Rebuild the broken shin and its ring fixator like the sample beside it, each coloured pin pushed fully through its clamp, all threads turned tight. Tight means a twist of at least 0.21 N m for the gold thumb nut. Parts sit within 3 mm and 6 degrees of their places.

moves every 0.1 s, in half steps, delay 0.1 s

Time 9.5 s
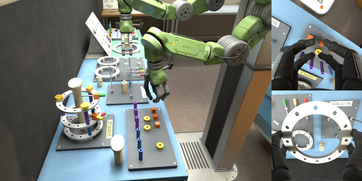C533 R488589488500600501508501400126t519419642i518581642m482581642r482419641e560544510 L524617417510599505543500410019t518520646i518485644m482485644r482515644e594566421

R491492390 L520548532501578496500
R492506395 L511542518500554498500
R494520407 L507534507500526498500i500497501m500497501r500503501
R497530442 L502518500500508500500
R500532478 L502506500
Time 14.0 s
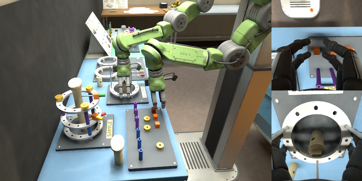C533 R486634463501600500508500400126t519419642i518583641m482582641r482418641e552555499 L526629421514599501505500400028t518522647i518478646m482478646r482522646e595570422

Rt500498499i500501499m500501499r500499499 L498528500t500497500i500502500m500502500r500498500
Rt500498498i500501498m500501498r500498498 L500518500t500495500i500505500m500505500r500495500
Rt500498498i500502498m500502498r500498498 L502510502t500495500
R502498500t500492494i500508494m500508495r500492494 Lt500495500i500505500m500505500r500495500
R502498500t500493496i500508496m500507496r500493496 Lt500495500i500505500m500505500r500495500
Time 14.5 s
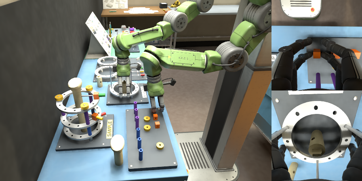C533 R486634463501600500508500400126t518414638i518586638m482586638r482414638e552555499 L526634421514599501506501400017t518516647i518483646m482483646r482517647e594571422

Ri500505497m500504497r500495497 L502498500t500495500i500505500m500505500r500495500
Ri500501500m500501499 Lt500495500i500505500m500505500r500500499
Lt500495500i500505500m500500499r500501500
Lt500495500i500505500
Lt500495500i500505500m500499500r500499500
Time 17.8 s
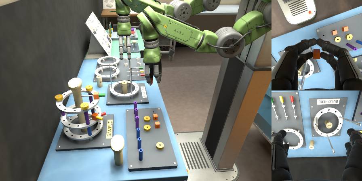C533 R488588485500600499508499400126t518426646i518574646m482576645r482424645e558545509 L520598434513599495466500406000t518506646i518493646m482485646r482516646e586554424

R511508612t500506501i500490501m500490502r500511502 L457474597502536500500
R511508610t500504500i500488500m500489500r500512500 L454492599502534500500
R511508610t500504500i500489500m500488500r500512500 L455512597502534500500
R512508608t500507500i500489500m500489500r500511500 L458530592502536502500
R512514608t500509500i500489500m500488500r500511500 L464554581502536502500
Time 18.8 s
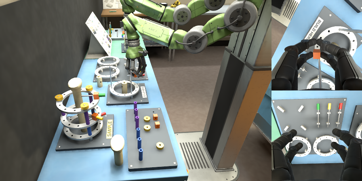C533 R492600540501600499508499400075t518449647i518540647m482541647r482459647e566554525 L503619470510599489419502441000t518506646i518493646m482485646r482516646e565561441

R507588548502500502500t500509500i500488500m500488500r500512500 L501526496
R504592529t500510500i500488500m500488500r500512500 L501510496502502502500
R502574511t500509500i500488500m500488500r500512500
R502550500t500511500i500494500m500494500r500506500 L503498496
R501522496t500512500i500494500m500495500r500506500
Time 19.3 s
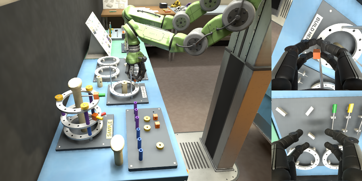C533 R493620547500600499508499400044t518464647i518524647m482524647r482476647e567562527 L503622470509599489418501443000t518506646i518493646m482485646r482516646e566563440

R503506496t500513500m500496500r500504500
Rt500506499i500498499m500498499r500502499
Rt500505499i500492498m500491498r500509498
Rt500503500i500499500m500499500r500501500
Rt500503499i500497499m500497499r500503499
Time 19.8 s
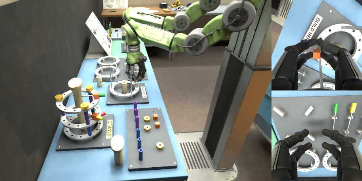C533 R493621547500600500508500400025t518476646i518518646m482518646r482482646e567562527 L503622470508599489418501443000t518506646i518493646m482485646r482516646e566563440

R501500496t500509498i500491497m500491497r500509497
Rt500501500i500501500m500501500r500499500 L503500496
R503498496t500500501i500504502m500504502r500496502
Ri500507502m500507502r500493502 L503498496
hold
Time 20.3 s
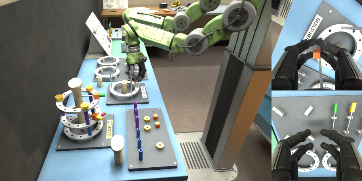C533 R493621547500600500508500400023t518479647i518519646m482519646r482481646e567562527 L503622470509599489418501443000t518506646i518493646m482485646r482516646e566563440

hold
L500500498
L498504498498500498500
L499506496
L500506498
L502508498
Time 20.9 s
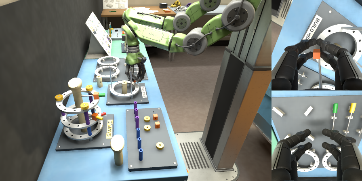C533 R493621547500600500508500400025t518479647i518520646m482521646r482480646e567562527 L502623469510599488418501443000t518506646i518493646m482485646r482516646e565562440

L502508498
L502508498
L502508498
L502508498
L500508498
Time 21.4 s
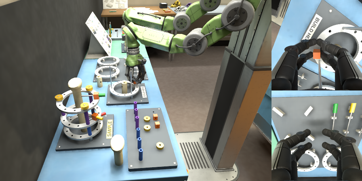C533 R493621547500600500508500400025t518479647i518520646m482521646r482480646e567562527 L502626469509599489418501443000t518506646i518493646m482485646r482516646e565563440

L500506498
hold
hold
hold
Lt500499499i500501499m500503499r500496499
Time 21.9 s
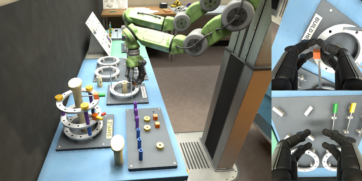C533 R493621547500600500508500400025t518479647i518520646m482521646r482480646e567562527 L502627469509599489418501443000t518506646i518493646m482485646r482516646e565563440

L502498500t500506500i500494500m500499500r500501500
Lt500514501i500487501m500495501r500505501
Lt500515501i500486501m500494500r500506500
Lm500494500r500505500
hold
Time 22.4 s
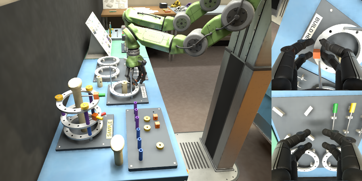C533 R493621547500600500508500400025t518479647i518520646m482521646r482480646e567562527 L502627469509599489418501443022t518520647i518481647m482480647r482520647e565563440

R503498496 L500494498t500499500i500501500m500501500r500499500
R509500485 L500482498i500502500
R520502471 L502462498500496500500
R534500450 L503432496504482503500
R547498428 L504408491507468505500
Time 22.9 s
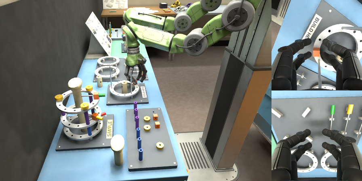C533 R495622543500600500508500400025t518479647i518520646m482521646r482480646e572563525 L502622469509599490419501441023t518520647i518480647m482480646r482520646e566562440

R558496413 L504394480511460508500
R558494409 L504392470510456510500
R558496409 L503396456510454512500
R556504413 L501404443508454512500
R552520421 L502418427508456512500
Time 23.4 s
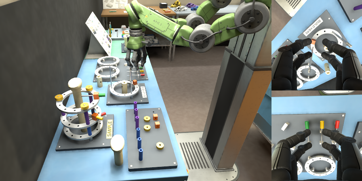C533 R509621521499600501508501400025t518479647i518520646m482521646r482480646e588563520 L503595463501600501445501416023t518520647i518481647m482480646r482520646e571555433

R544536433 L501434411506456511500
R526542460 L501454398506454513500
R511536484 L503472393503454515500
R503520496 L501486388501456515500
L501494388501456515500
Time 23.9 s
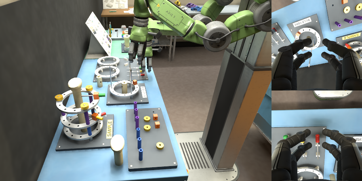C533 R517630510500600500508500400025t518479647i518520646m482521646r482480646e593565521 L502582439487599504482502402023t518520647i518481647m482480646r482520646e580554424

L501500388499456516500
L503500389497456516500
L503502389495456515500
L501504390495456515500
L500514394495454515500
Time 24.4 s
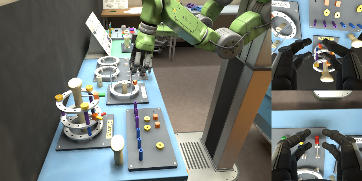C533 R517630510500600500508500400025t518479647i518520646m482521646r482480646e593565521 L502582409474596496521501402023t518520647i518481647m482480646r482520646e586559420

R500500500 L500528396493454515500
L500548404491456515500
L500564416489456512500
L500582435489456512500
L501596453488456512500
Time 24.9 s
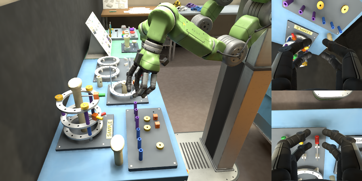C533 R516630510500600500508500400025t518479647i518520646m482521646r482480646e593565521 L502593384468592478558501418023t518520647i518481647m482480646r482520646e591566419

L501604472488456512500
L500600488488460512500
L500580498490472508500
L500554502495486505500
L502528502
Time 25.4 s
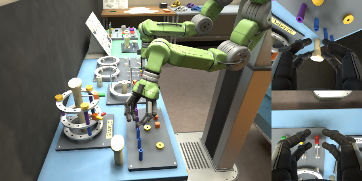C533 R516630510500600500508500400025t518479647i518520646m482521646r482480646e593565521 L502616378470587460581500441023t518520647i518481647m482480646r482520646e595570421

hold
L502500502
hold
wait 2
R502500502 L502500502
hold
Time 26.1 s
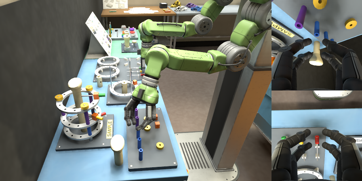C533 R516630510500600500508500400025t518479647i518520646m482521646r482480646e593565521 L502619378470587460581501441023t518520647i518481647m482480646r482520646e595570421

hold
L502498500
hold
hold
R500512500
R498524498
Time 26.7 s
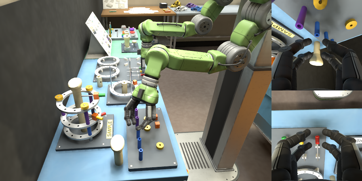C533 R516631510500600500508500400025t518479647i518520646m482521646r482480646e593565521 L502619378470587460581501441023t518520647i518481647m482480646r482520646e595570421

R498530498
R500528500t500503500i500498500m500498500r500502500
R502518500500500500500t500505500i500495500m500496500r500505500
R502510500t500505500m500496500
Rt500505500i500495500m500496500r500505500
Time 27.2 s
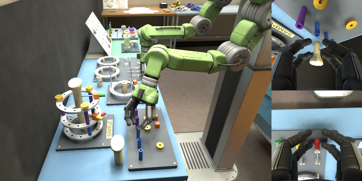C533 R516637510500600500508500400017t518483647i518517646m482518646r482483646e592566520 L502619378470587460581501441023t518520647i518481647m482480646r482520646e595570421

Rt500505500i500495500m500496500r500505500
Rt500505500i500495500m500496500r500505500
Rt500505500i500495500m500496500r500505500
Rt500505500i500495500m500495500r500505500
Rt500505500i500495500m500501500r500500499
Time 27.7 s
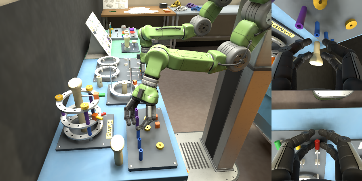C533 R516637510500600500508500400003t518491647i518510647m482514647r482488647e592566520 L502619378470587460581501441023t518520647i518481647m482480646r482520646e595570421

Rt500505500i500495500m500501500r500499500
Rt500502500i500497500m500498499r500502499
Rt500503498i500495497m500491497r500508497
Ri500495497r500508498
Ri500496498m500493498
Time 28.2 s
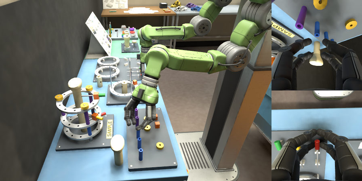C533 R516637510500600500508500400000t518494646i518507646m482513647r482488646e592566520 L502619378470587460581501441023t518520647i518481647m482480646r482520646e595570421

R502496500t500502499
R502486500500498500500
R504476499500496500500
R514468489500484502500
R527470479499472504500
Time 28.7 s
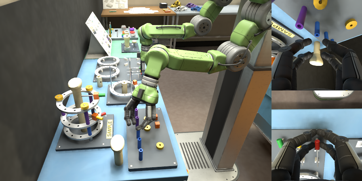C533 R517633509500600500513500401000t518494646i518507646m482514647r482489647e593566521 L502619378470587460581501441023t518520647i518481647m482480646r482520646e595570421

R539478469499466504500
R543486466500464502500
R544492462500464502500
R541496459498464502500
R531498457497466504500
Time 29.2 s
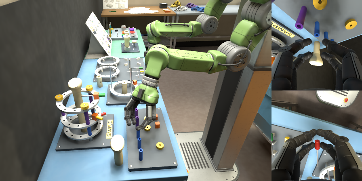C533 R527629500497600499543501410000t518494646i518507646m482514647r482489647e602564524 L502619378470587460581501441023t518520647i518481647m482480646r482520646e595570421

R517498456497468504500
R499498465498478502500
R486498477498490500500
R488498489
R494500497500498500500
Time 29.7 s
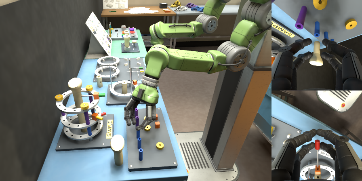C533 R527629492496600497557500418000t518494646i518507646m482514647r482489647e600565524 L502619378470587460581501441023t518520647i518481647m482480646r482520646e595570421

hold
hold
R498496498500502498500
R493496495503502496500
R488496489
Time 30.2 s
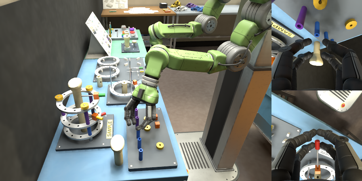C533 R526629491497600498557500418000t518494646i518507646m482514647r482489647e598565523 L502619378470587460581501441023t518520647i518481647m482480646r482520646e595570421

R486498489500500498500
R484498489
R480498486
R471498480
R462498474
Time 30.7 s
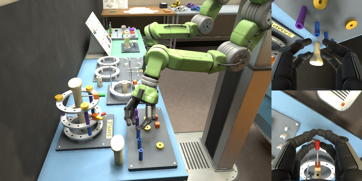C533 R521629487498600498557500418000t518494646i518507646m482514647r482489647e592565520 L502619378470587460581501441023t518520647i518481647m482480646r482520646e595570421

R464500475
R471500480
R477498483
R477498483
R475498483
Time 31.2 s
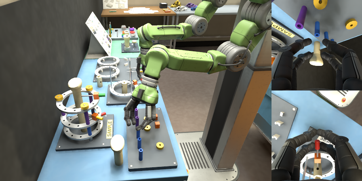C533 R512629482498600499557500418000t518494646i518507646m482514647r482489647e583565516 L502619378470587460581501441023t518520647i518481647m482480646r482520646e595570421

R475498483
R478498486
R484498489
hold
hold
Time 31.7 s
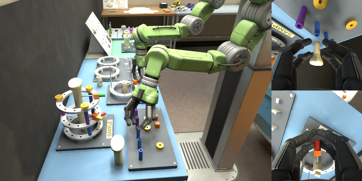C533 R507629478498600499557500418000t518494646i518507646m482514647r482489647e578564513 L502619378470587460581501441023t518520647i518481647m482480646r482520646e595570421

hold
hold
L500512500498500500500
R500498500t500499499i500500499m500496498r500503498 L500524500
Rt500492500i500507500m500501499r500497499 L500532500
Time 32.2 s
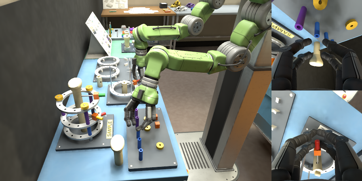C533 R507629478498600498557500418000t518493646i518507646m482514647r482489647e578564513 L502622378471586459581500441023t518520647i518481647m482480646r482520646e595571421

Rt500487501i500512501m500506500r500492500 L500528502t500497500i500503500m500502500r500498500
Rt500488501i500512501m500506500r500492500 L502520500t500495500i500505500m500504500r500495500
L502508500t500495500i500505500m500504500
L502502500t500495500i500505500m500504500r500495500
Lt500495500i500505500m500504500r500495500
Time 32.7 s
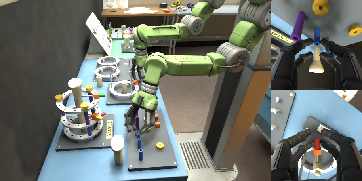C533 R507629478498600498557500418023t518480647i518519647m482520647r482480647e578564513 L501626378470586459581500441013t518514647i518485647m482484646r482515646e595571421

Lt500495500i500505500m500504500r500495500
Lt500500499i500501500m500504500r500495500
Lt500501499m500505500r500495500
Lr500495500
Lm500505500r500495500
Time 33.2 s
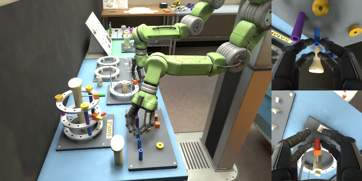C533 R507629478498600498557500418024t518480647i518520647m482520647r482480647e578564513 L501626378470586459581500441012t518514646i518486647m482490646r482508647e595571421

Lm500505500r500496500
Lm500505500
Lt500495499i500509497m500506497r500493497
Lt500492497i500514494m500510494r500489494
R504496503 L502496502t500494497i500511495m500507495r500491495
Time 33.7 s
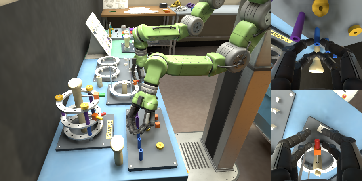C533 R507629478498600498557500418024t518480647i518520647m482520647r482480647e578564513 L501626378470586459581500441009t518513647i518488647m482494646r482505647e595571421

R509486506 L502482502t500493497i500510496m500508496r500490495
R514476513500498500500t500498500i500503500m500503500r500498500 L502464502
R502464529500488500500t500492500i500508500m500508500r500492500 L501436504500504500500t500492498m500510497
R483460544502476498500t500487500i500513500m500513500r500487500 L502412511500508500500t500492497i500510496m500510496r500490496
R459468551503468496500t500483500i500517500m500517500r500483500 L499398524500512500500t500491497i500512496m500511495r500489495
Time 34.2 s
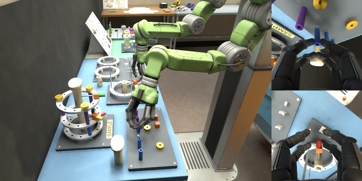C533 R507622484498600499564500423037t518473647i518526647m482526647r482474647e579563515 L502614379469586460579500439009t518513646i518489646m482493646r482505646e596570421

R443482554503464496500t500482500i500519500m500518500r500481500 L497400538500512498500t500490496i500514495m500513494r500487494
R432490554503462496500t500482500i500519500m500519500r500481500 L495410556500514498500t500489495i500516493m500515492r500485492
R431496552504464499500t500482500i500519500m500519500r500481500 L492420570500514500500t500488495i500518492m500516492r500483492
R429496549504464499500t500482500i500519500m500519500r500481500 L494434584500512500500t500486494i500520491m500518491r500481490
R429498549504464501500t500482499i500519499m500519499r500481499 L494444595500512500500
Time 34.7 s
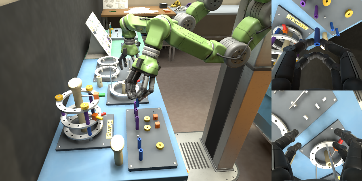C533 R490620497502600501585499448093t518445647i518554647m482554647r482446647e564561514 L500592394465586464572500430008t518513646i518489647m482494646r482504646e594566422

R429498549504464501500t500483499i500519499m500519499r500481499 L492460602500514498500
R432500548506464501500t500483498i500518497m500519497r500482497 L492468604500514498500
R430502547506464501500t500484495i500518494m500518494r500482494 L490474606502514500500
R430506545504464501500t500486492i500517490m500517490r500482490 L489476608502514500500
R430508545504464501500t500483487i500518488m500518488r500481488 L491478608502514498500
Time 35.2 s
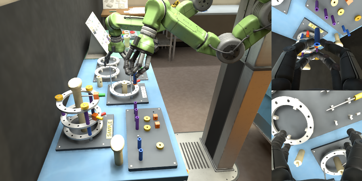C533 R471620509502600505597499478126t518419642i518582642m482582642r482418642e547556515 L497584421461586468563499422008t518512646i518489647m482494646r482504646e589563424

R430514545506464501500 L492476606500514498500
R437524541506466503500 L492476606500514500500
R446534534504468503500t500497498r500497498 L492476606502514500500
R470538521502478502500i500502499e469480504 L492478606502512500500e462490539
R490532508502488502500e484494501 L492478604502512500500
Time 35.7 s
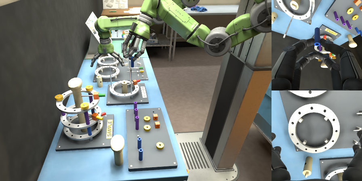C533 R456627519500600508600499506126t518405632i518594634m482594634r482405633e531548518 L494578448458586473553499415008t518512646i518489647m482494646r482504646e581559432

R502520500 L494482605502514498500
L494486605502514498500
L493502600500514500500
R505500497 L493516588500512500500
L495528556502510500500
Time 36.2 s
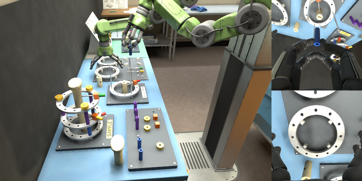C533 R456630519499600509600500508126t518405632i518595633m482594634r482404633e531549517 L491578475456587477544498410008t518512646i518489647m482494646r482504646e573555444

L500532520
L502522500
hold
hold
hold
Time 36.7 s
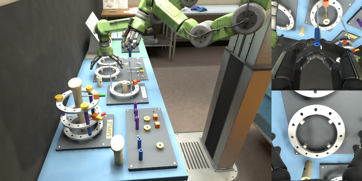C533 R456630519499600509600500508126t518405632i518595633m482594634r482404633e531549517 L490582478455587479541499409008t518512646i518489647m482494646r482504646e573556445

hold
L502500498
L503500496
R502496498
hold
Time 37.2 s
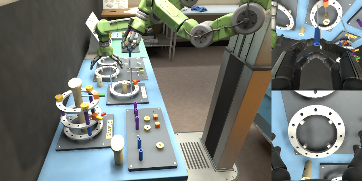C533 R456630519499600508600500508126t518405632i518595633m482594634r482404633e531549517 L490582478455587479541499409008t518512646i518489647m482494646r482504646e573556444

hold
hold
L503500496
L501504496
L501508496502500500500
L500508498
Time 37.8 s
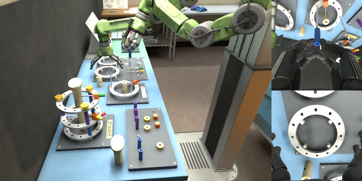C533 R456630519499600508600500508126t518405632i518595633m482594634r482404633e531549517 L490583477455587479541500409008t518512646i518489647m482494646r482504646e574557444

L502508498
L502508498
L502506498
hold
hold
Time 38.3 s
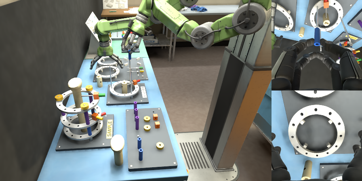C533 R456630519499600508600500508126t518405632i518595633m482594634r482404633e531549517 L490585477455587480541500409008t518512646i518489647m482494646r482504646e574557443

hold
L502514498
L502532498
L502554498
L502568498
L502576498
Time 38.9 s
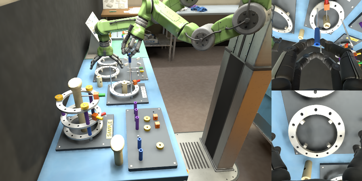C533 R456630519499600508600500508126t518405632i518595633m482594634r482404633e531549517 L490593477455587479542500409008t518512646i518489647m482494646r482504646e576560442

L502578498
L502576498
L502574498
L502560498
L504544499
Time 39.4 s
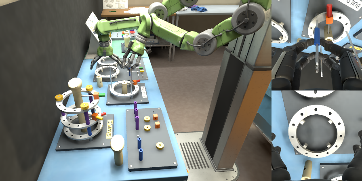C533 R456630519499600508600500508126t518405632i518595633m482594634r482404633e531549517 L490613477455587479542500409008t518512646i518489647m482494646r482504646e577564441

L504530499
L502522498
L502512498
hold
hold
